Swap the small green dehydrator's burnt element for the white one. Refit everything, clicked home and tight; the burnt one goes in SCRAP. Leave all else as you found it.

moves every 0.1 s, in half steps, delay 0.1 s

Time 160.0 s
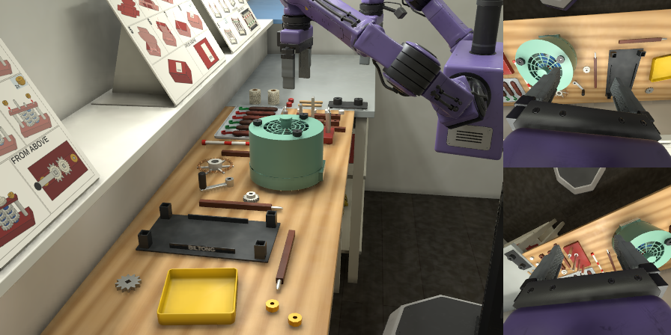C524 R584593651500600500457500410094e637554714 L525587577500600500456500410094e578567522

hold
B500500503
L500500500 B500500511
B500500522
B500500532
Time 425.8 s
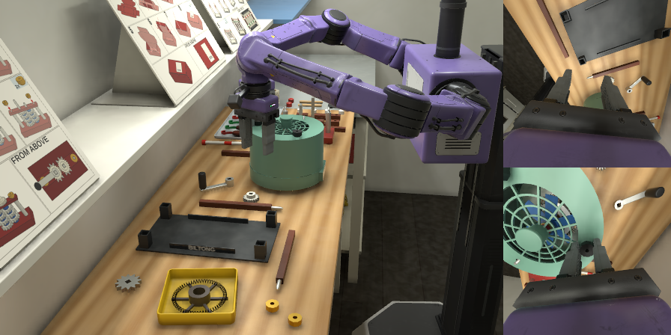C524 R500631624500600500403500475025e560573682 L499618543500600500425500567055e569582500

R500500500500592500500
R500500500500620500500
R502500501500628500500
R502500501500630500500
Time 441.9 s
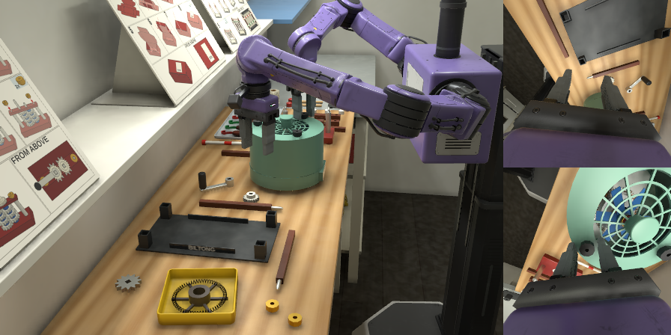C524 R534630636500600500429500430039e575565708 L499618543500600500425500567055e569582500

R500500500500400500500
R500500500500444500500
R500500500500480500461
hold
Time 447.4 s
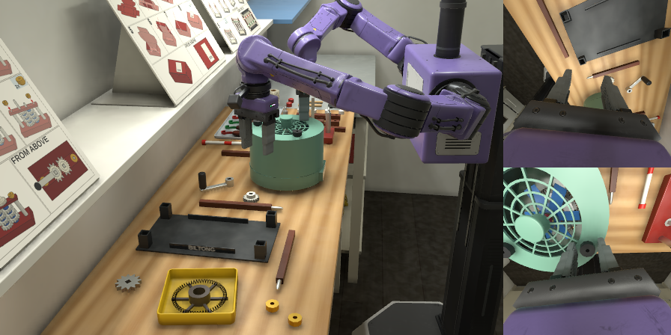C524 R534631635500600500485500599038e575565708 L499618543500600500425500567055e569582500

R500500500500374500500
R500500500500374500500
R500500500500374500500
R500500500500374500500
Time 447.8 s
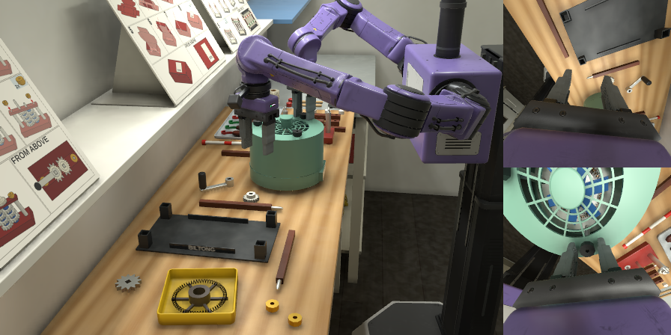C524 R534631635500600500416500555038e575565708 L499618543500600500425500567055e569582500

R500498500500374500500
R500498500500374500500
R500500500500374500500
R500500500500374500500
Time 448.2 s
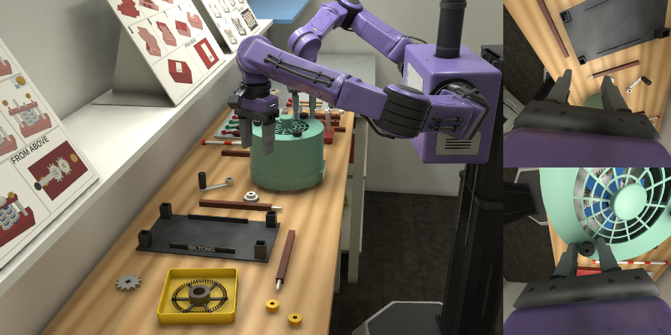C524 R534631635500600500403500474038e575565708 L499618543500600500425500567055e569582500

R502500501500374500500
R502500501500374500500
R500500500500382500500
R500500500501420498500
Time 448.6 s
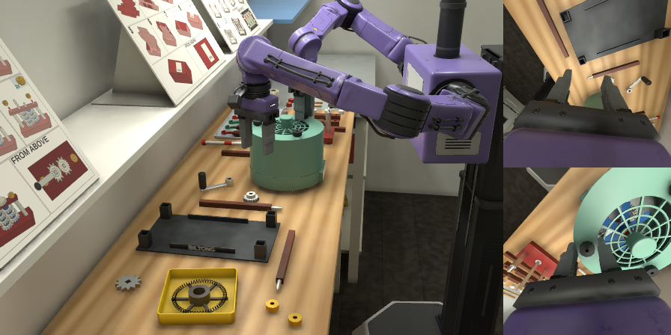C524 R535631635500600500453500412038e575565709 L499618543500600500425500567055e569582500

R500500500501464498462
hold
hold
hold
R500500500500508500500
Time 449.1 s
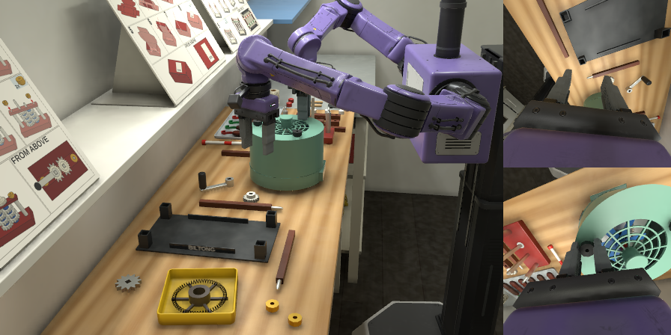C524 R535631635500600500468500405026e575565708 L499618543500600500425500567055e569582500

R500500500500546500500
R500500500500590500500
R500500500500618500500
R500500500500626500500
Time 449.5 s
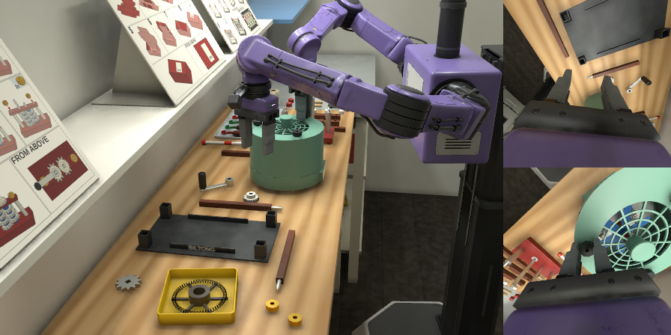C524 R535631635500600500428500431026e575565708 L499618543500600500425500567055e569582500

R500500500500626500500
R500500500500626500500
R500500500500626500500
R500500500500626500500
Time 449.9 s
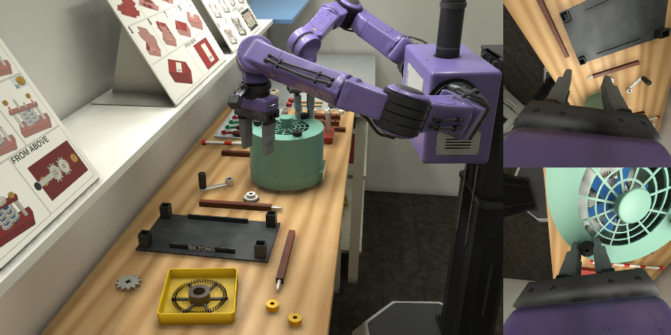C524 R534631635500600500400500508026e575565709 L499618543500600500425500567055e569582500

R500500500500626500500
R500500500500626500500
R500500500500626500500
R500500500500626500500
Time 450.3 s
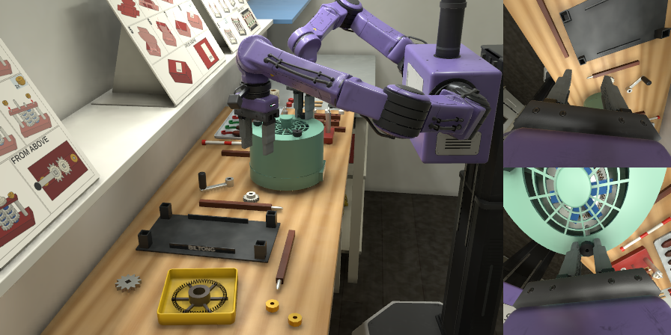C524 R534631635500600500439500579026e575565709 L499618543500600500425500567055e569582500

R500500500500626500500
R500500500500626500500
R500500500500626500500
R500500500500626500500
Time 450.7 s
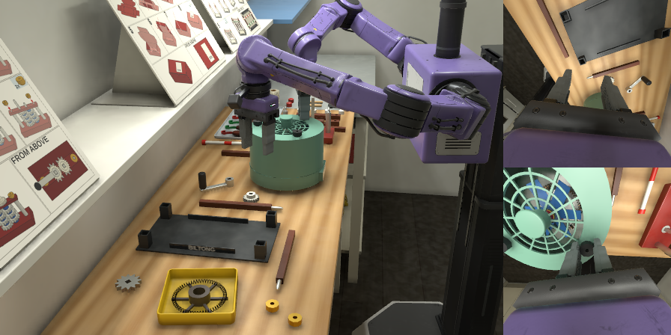C524 R534631635500600500518500598026e575566709 L499618543500600500425500567055e569582500

R500500500500626500500
R500500500500626500500
R500500500500626500500
R500500500500626500500
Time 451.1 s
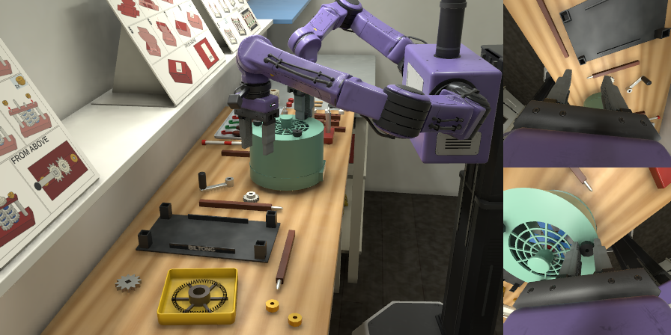C524 R534631636500600500585500553026e574566709 L499618543500600500425500567055e569582500

R500500500500626500500
R500500500500626500500
R500500500500626500500
R500500500500620500500e503496499
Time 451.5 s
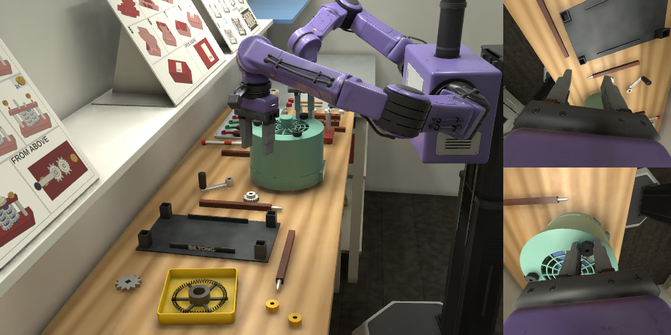C524 R535631636500600500596500472026e574566709 L499618543500600500425500567055e569582500

R500500500500580500500
R500500500500536500500
hold
L500500500
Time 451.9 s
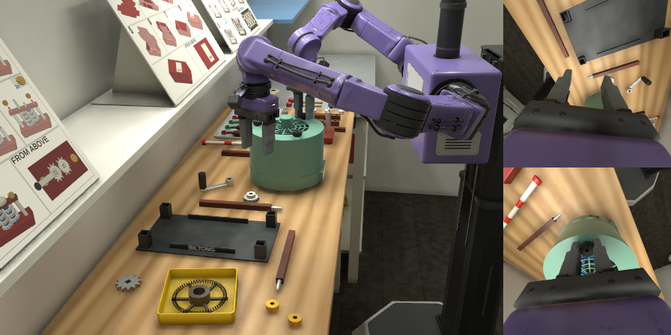C524 R535631636500600500580500440026e575565708 L499618543500600500425500567055e569582500

hold
R500500500500500500513
hold
hold
hold
